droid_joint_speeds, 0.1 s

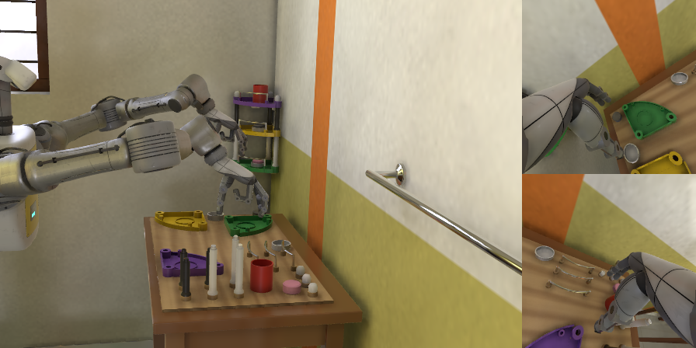R joints 98 52 -85 116 66 -86 104, 665 -102 185, 0 0 -100, 95 -30 0, 93, tips 10 -3 134, 26 105 136, 6 107 135, -11 43 71. L joints 74 75 -51 108 73 -80 51, 691 344 255, 0 -1 -100, -100 -2 0, 93, tips 10 3 134, 26 -105 136, 6 -107 135, -11 -43 71. Torso joints 555. Base. Camera 364 -1765 663, 20 95 -22, 98 -20 3

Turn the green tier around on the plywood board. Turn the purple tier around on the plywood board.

[-0.07, -0.03, -0.05, 0.27, -0.05, -0.24, 0.52, 0.27, 0.006, 0.029, 0.004, -0.001, -0.033, -0.002, 0.000, -0.040, 0.000, 0.000, 0.000, 0.000, 0.04, -0.46, -0.22, -0.58, -0.45, -0.05, 0.32, 0.27, 0.006, -0.029, 0.003, -0.001, 0.033, 0.003, 0.000, 0.032, 0.000, 0.000, 0.000, 0.000, 0.000, 0.000, 0.000, 0.00]
